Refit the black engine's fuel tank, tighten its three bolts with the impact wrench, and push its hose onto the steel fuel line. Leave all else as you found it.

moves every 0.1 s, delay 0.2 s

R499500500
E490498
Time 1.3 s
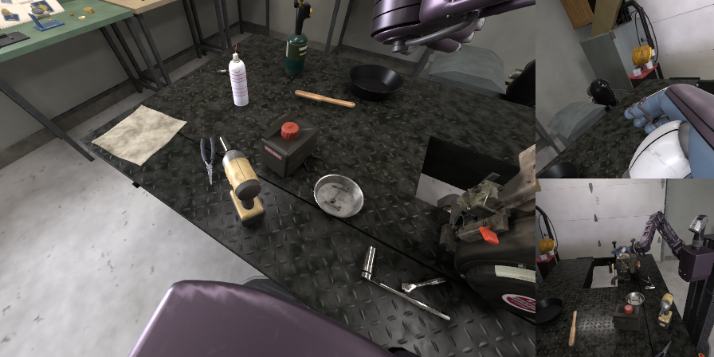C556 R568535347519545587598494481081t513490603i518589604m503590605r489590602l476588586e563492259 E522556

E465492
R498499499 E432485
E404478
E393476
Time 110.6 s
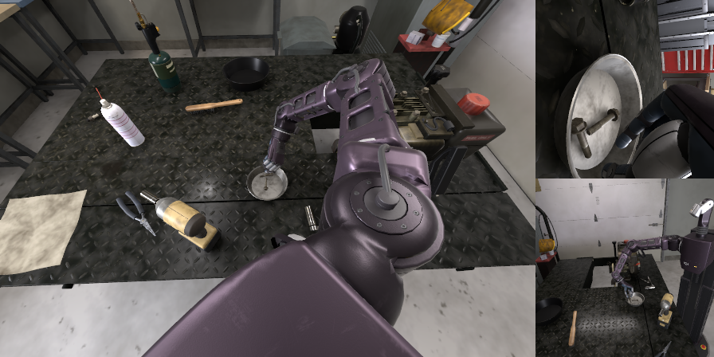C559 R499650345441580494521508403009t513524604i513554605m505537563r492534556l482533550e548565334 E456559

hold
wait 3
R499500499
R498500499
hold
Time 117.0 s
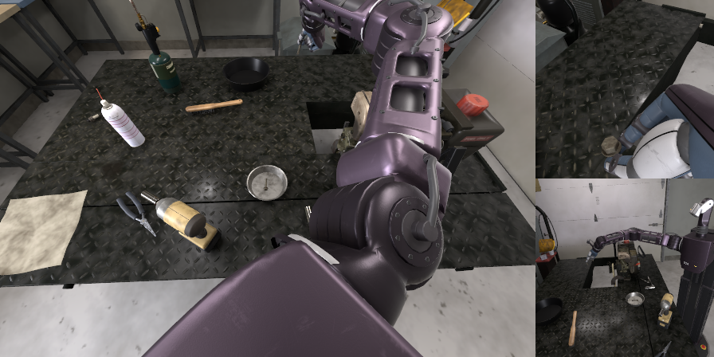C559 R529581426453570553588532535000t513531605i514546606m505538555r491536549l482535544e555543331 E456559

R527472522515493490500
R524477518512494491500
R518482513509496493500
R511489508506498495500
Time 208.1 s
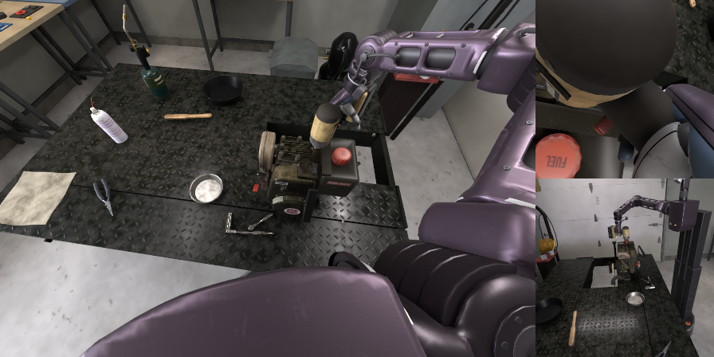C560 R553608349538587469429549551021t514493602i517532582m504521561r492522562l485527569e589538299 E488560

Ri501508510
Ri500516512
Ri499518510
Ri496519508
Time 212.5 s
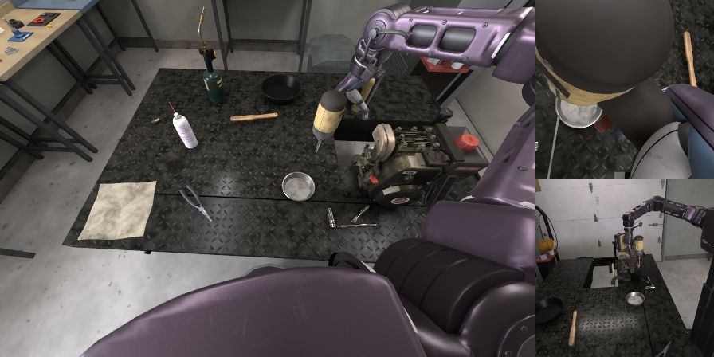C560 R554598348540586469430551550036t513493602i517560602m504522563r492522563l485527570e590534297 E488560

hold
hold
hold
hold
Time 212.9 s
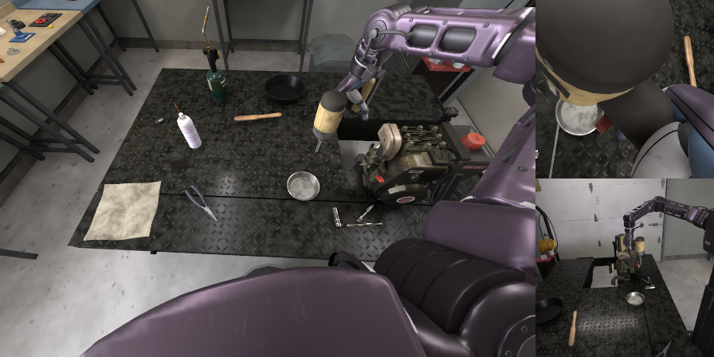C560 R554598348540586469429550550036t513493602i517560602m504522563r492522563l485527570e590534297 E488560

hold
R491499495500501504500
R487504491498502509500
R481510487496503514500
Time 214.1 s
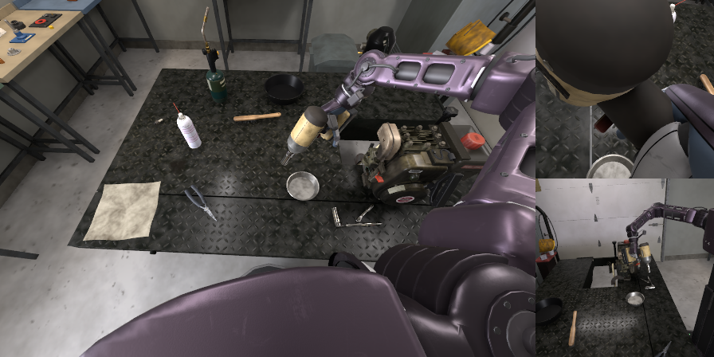C560 R535611337500588453418527551036t513493602i517560602m504522563r492522563l485527570e592546297 E488560

R470516482495508520500
R471516482496509520500
R471516482496510520500
R472516482496511519500
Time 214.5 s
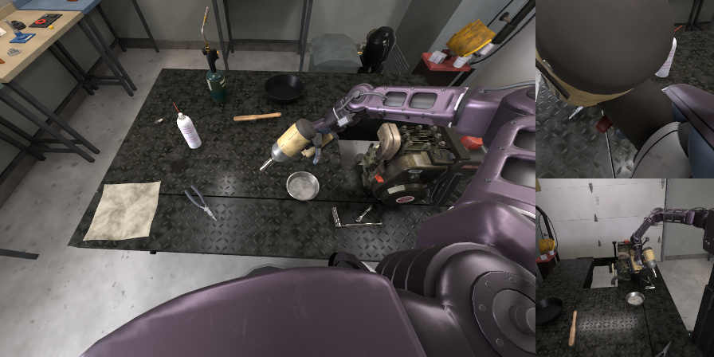C560 R522619331473580447419510557036t513493602i517560602m504522563r492522563l485527570e594555296 E488560

R472517483496511518500
R472517484497512518500
R471518484496512517500
R472519484496513517500
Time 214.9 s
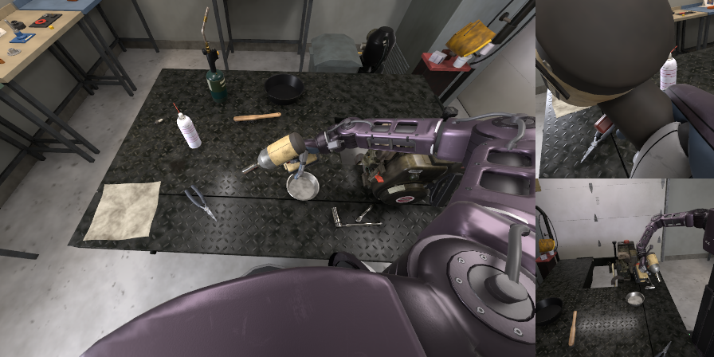C560 R511626325447566447426495567036t513493602i517560602m504522563r492522563l485527570e594567294 E488560

R472520484496514516500
R472522483496515515500
R471522483496515515500
R471525483496516514500
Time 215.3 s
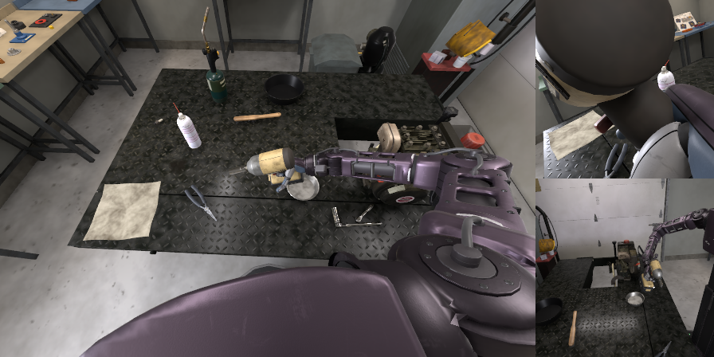C560 R500634320425548454441484579036t513493602i517560602m504522563r492522563l485527569e592584289 E488560

R471526483496517513500
R472528482495517512500
R472530481495517512500
R471534480494518511500
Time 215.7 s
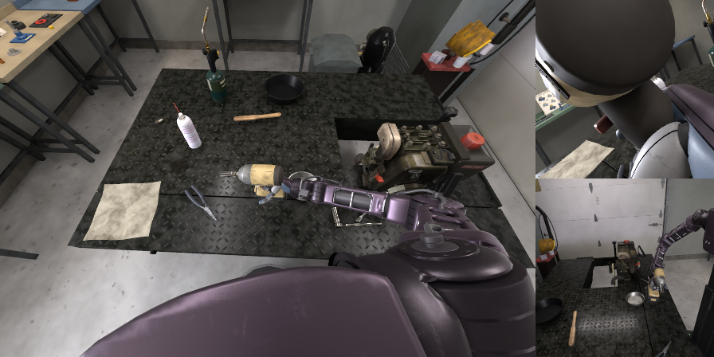C560 R487645315408527470464481591035t513493602i517560602m504522563r492522563l485527569e582610272 E488560

R471536479494518509500
R474537480495516507500
R479538482496514506500
R486537487497509503500
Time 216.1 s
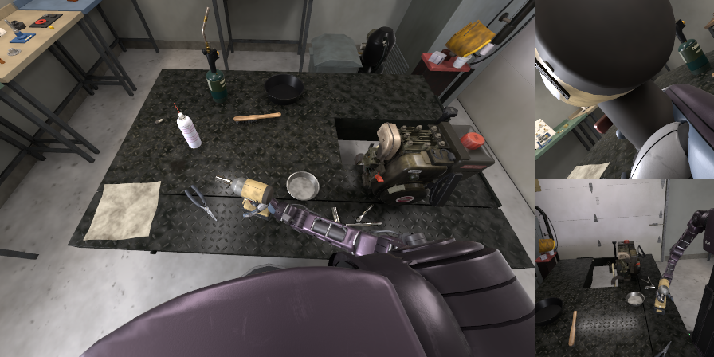C560 R477659309401511490488486598035t513493602i517560602m504522563r492522563l485527569e565625255 E488560

R492533493
R497527497
R499521499
R499515499
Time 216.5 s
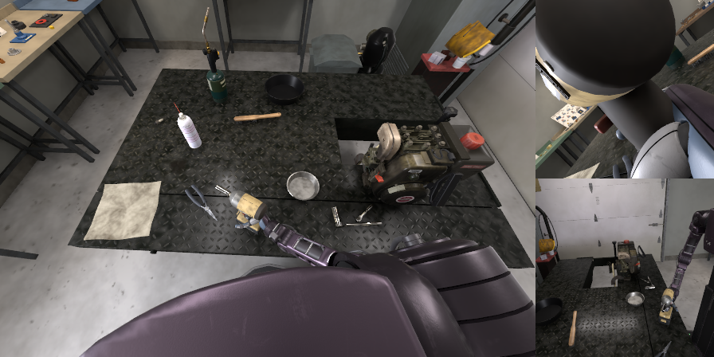C560 R473671306400505500499489599035t513493602i517560602m504522563r492522563l484527569e554628253 E488560

R498511499
R498509499
R500510499
R500510499
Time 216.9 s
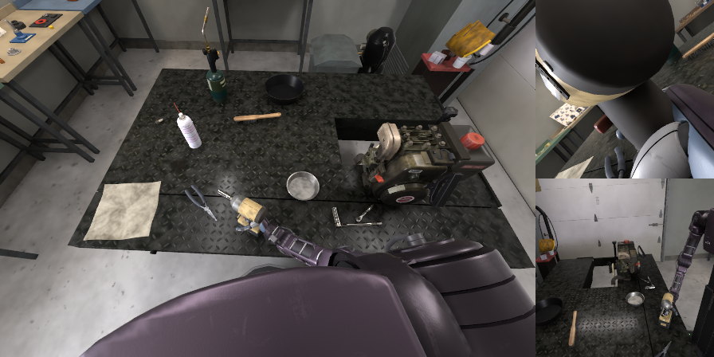C560 R473678305400505500499489599035t513493602i517560602m504522563r492522563l485527569e546629256 E488560

hold
hold
hold
R500505498
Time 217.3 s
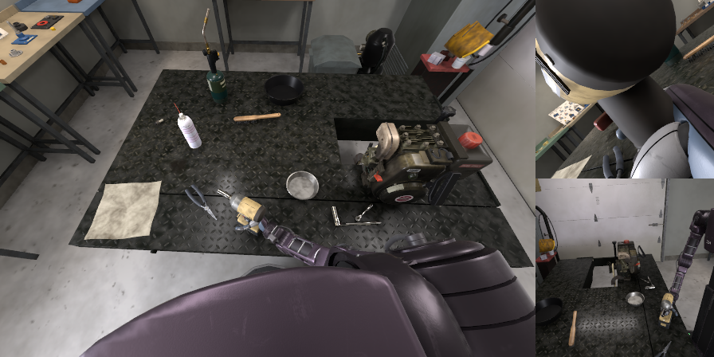C560 R472679307400507500499488599035t513493602i517560602m505522562r493522562l485527569e545629258 E488560

R500501497
R500500496
hold
hold
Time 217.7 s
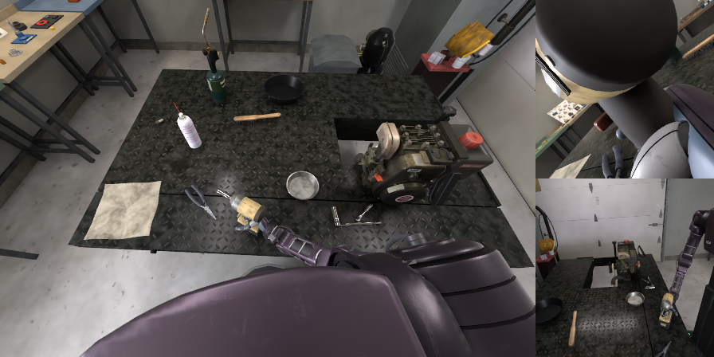C560 R473678306400507500499489599035t513493602i517560602m504522562r493522563l485527569e547629256 E488560

R499501497500501500500
hold
hold
hold
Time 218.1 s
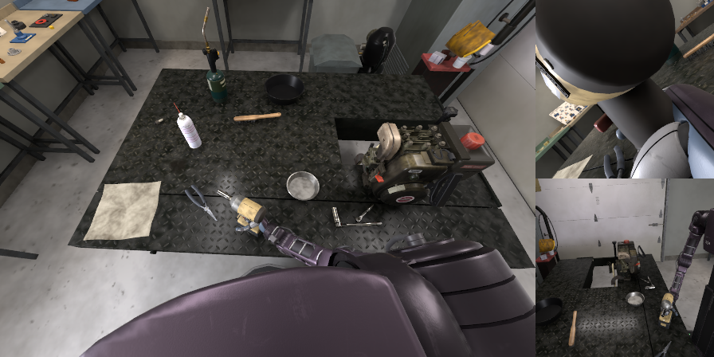C560 R473678305400506500499489599035t513493602i517560602m504522562r492522563l485527569e546629256 E488560

Rt498489497i500509503m500502512r500504512l498506509
Rt497485496i500511503m500507517r499508516l496510512
R499501497t498490497i500511502m500508517r499509516l497512511
Rt499495497i500510501m500511516r499512515l497515509
Rt501499499i500509500m500513515r499514514l496516508
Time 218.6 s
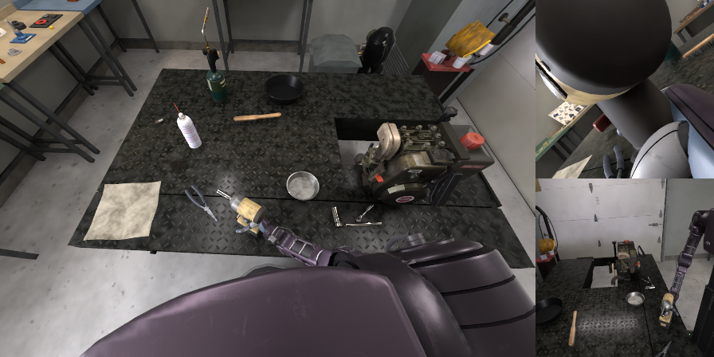C560 R473679305400506500499489599049t512484601i517567605m505524572r492525572l482532577e546629256 E488560

Rt501504502i500508500m500515514r500516512l495517506
Rt497508504i500507500m501517513r500518510l494517504
Rt494509503i500506500m501519511r500520508l495514502
Ri500506499m500521508r500521506l497510501
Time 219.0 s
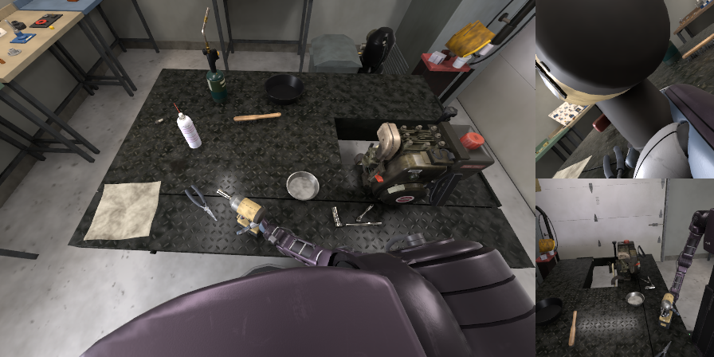C560 R473678305400506500500489599066t512483600i517580605m505542594r491544592l476554589e546629255 E488560

Ri500508498m499522506r500518504l498507501
Rm499522504r500513503l498506501
Rm499516503r500509502l498505501
Rm500511502r500508502l498506500
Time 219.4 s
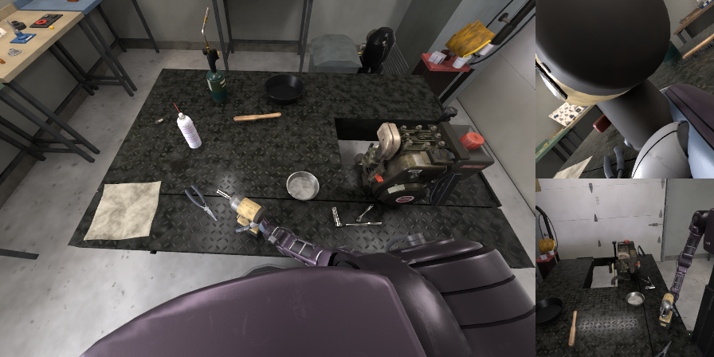C560 R473678305400506500500488599076t506490602i518590604m505568605r491569601l471568591e546629255 E488560

R499501498m500509501r500507502l498506499
R500501498m500508501r500507501l498506499
R502501498m500507501r500507500l498506499
R504501498r500508500l498505498
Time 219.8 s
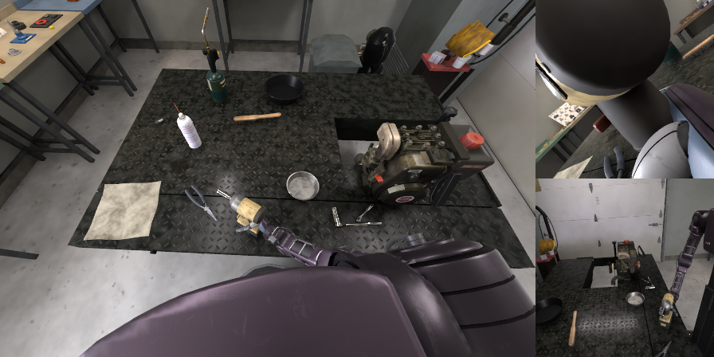C560 R473678305400506500500488599081t506490602i518592603m504583608r491579603l468575591e546629255 E488560

R512502498499500498500r500506500l498505497
R523498499l498506497
R535498500499500499500r500501500l499502499
R543496501l500497502
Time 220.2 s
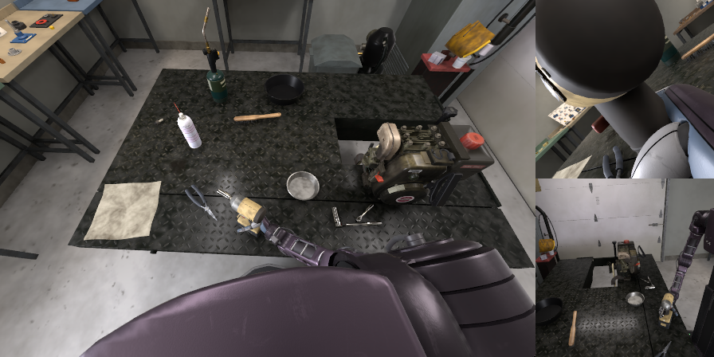C560 R476678305400507500499489599081t506490602i518592603m504590609r491589604l466582588e551629255 E488560

R543496500m500501498r499501499l504502499
R536495500m499502497r499502499l507505498
R523496500r499502498l507505497
R511498500m499502498r499502499l505504498
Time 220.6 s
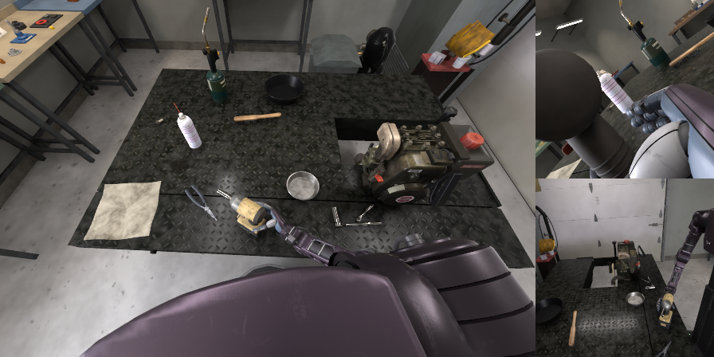C560 R492677305400507500499490599081t506490602i518592603m504590608r490590603l468584588e563626253 E488560

Rl503502498
hold
Rl501501499
hold
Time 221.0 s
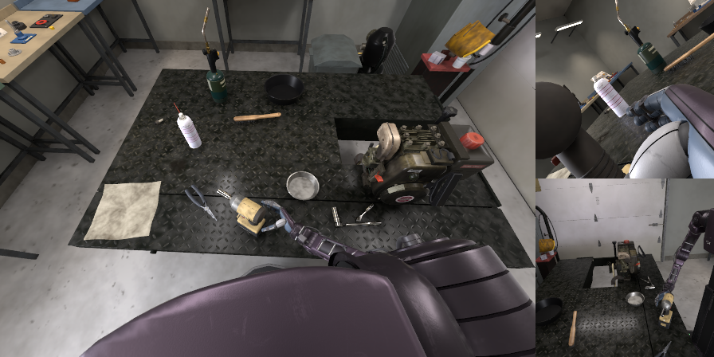C560 R496676305400507500499490599081t506490602i518592603m503592606r489592602l475588586e565625253 E488560

hold
R499501501
R499501502
R499501502
hold
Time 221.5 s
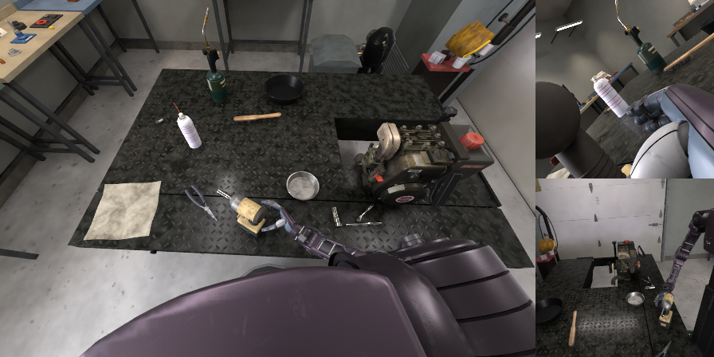C560 R496676306400507500499490599081t506491602i518592603m503593605r489592602l476589585e565625254 E488560

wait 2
Rm500499500
Rt501500500i499499500m500484500r500493501l500499501
Rt504499501i497498501m500461490r500469498l501485506
Rt506499501i496498501m501451470r502447478l505456500
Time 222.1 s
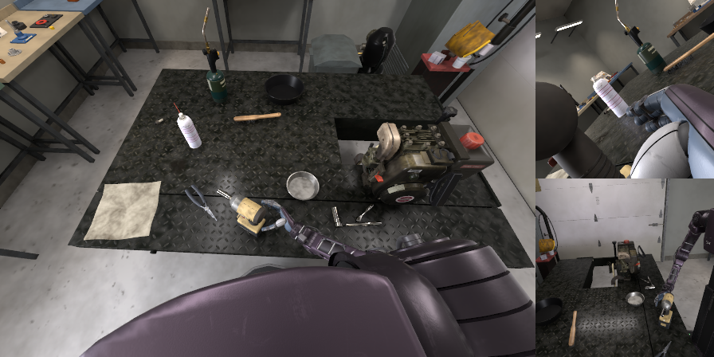C560 R496676306400507500499490599081t506491602i517591603m503588606r489591602l476589585e565625254 E488560

Rt505499501m502464460r502453457l507446477
Rt503500500i498499500m502484469r504476461l505464462
Rm501496486r501495479l503488468
Rm500499495r500500492l501499487
